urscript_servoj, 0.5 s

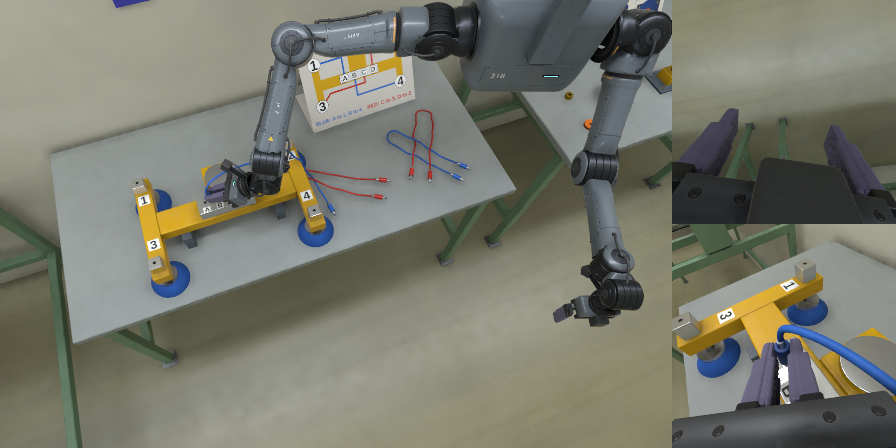R joints -6 90 -34 82 -45 -55 -6, 273 -843 197, -4 -87 -50, -100 4 0, 15. L joints 35 -4 -7 64 4 -99 3, 618 176 136, 0 0 -100, 0 -100 0, 94. Torso joints 534. Base. Camera 911 -497 1335, -43 1 -90, 1 100 1
servoj([-0.1087, 1.5707, -0.5927, 1.4328, -0.7807, -0.9593, -0.1085]) # right
rq_move(215) # right
servoj([0.6094, -0.0675, -0.1167, 1.1207, 0.0742, -1.7335, 0.0609]) # left
rq_move(0) # left
set_torso([0.534])
set_base([0.000, 0.000, 0.0000])

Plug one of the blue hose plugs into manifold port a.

servoj([-0.1167, 1.5354, -0.6053, 1.3469, -0.6621, -0.9321, -0.2182]) # right
rq_move(254) # right
set_base([0.000, 0.000, 0.0003])
